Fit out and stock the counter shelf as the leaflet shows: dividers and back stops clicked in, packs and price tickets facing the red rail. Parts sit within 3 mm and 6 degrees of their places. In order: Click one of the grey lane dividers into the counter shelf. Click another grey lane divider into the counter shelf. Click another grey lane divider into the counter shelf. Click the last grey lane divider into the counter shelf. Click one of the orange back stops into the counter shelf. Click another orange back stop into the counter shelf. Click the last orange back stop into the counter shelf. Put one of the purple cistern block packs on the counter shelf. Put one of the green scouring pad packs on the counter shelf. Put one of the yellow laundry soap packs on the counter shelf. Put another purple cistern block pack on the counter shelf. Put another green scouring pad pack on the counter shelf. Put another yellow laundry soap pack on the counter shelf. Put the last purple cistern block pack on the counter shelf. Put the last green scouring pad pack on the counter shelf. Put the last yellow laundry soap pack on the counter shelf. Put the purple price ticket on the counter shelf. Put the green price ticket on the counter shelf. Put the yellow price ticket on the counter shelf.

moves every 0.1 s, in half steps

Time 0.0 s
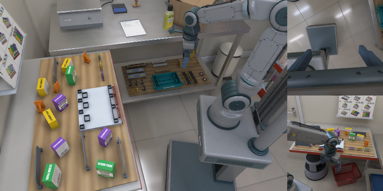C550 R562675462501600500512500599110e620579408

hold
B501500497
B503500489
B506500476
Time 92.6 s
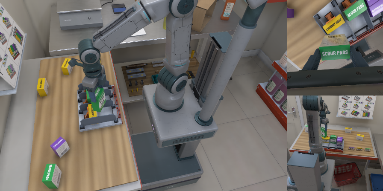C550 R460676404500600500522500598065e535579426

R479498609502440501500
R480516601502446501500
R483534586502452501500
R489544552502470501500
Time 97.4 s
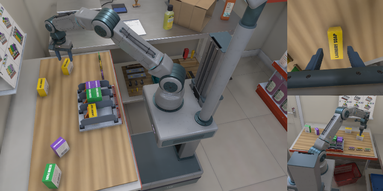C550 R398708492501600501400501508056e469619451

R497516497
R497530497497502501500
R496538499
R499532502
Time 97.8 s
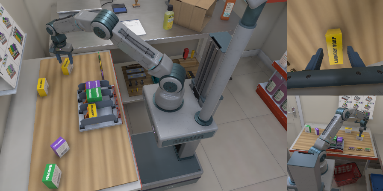C550 R397713492500600499400501509056e468621451

R500520500
R501506498500500500472
R500500500
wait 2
R500496500
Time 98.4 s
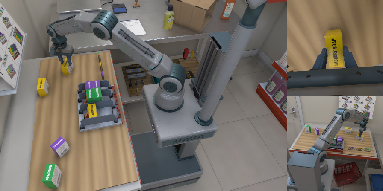C550 R397715491501600499400501509035e467622452

R503478499500504500490
R507456492501510498500
R524434470501526498500
R540424449499544497500
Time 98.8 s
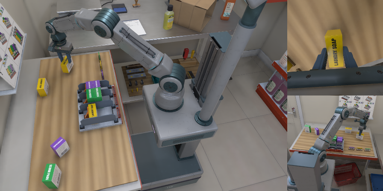C550 R399708489501600500402501518035e470617449

R554428430498558495500
R560442424498566493500
R561454420496570492500
R561460420496572494500e550448440
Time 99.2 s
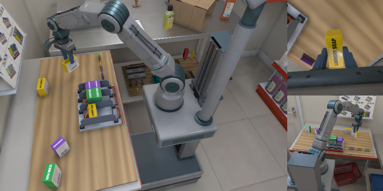C550 R411695474504600497419505559035e480603437

R561466422495572496500
R558470423493574495500
R557474425493574495500
R556476425493574495500
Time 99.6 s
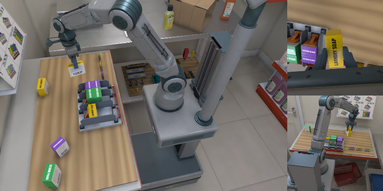C550 R423689459504600492460509591035e492594427

R556478425492574497500
R555478426492576499500
R555478426492576499500
R555480426494574500500
